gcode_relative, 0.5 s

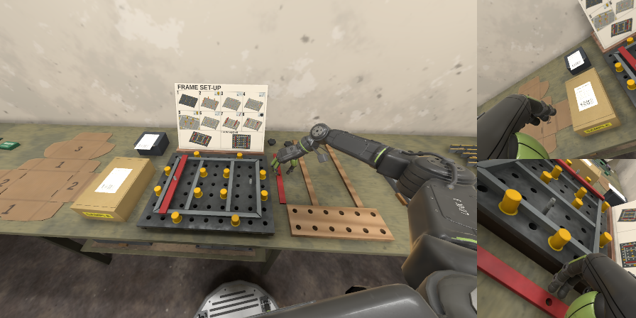R 518 -287 853, -2 1 -100, 23 97 0, 34, tips 15 23 124, 24 71 125, 6 72 125, -10 40 66, -21 39 59. L 303 431 1179, 0 0 -100, -100 0 0, 96, tips 15 12 123, 21 -106 124, 4 -106 125, -13 -107 122, -28 -104 102. Base. Head -10 45. Camera 101 -14 1391, 70 -12 -71, -18 -98 0

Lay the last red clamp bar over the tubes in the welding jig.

T1 G91 G1 X2.9 Y7.0 Z-9.4 A3.0 B-0.4 C0.0 S33.5
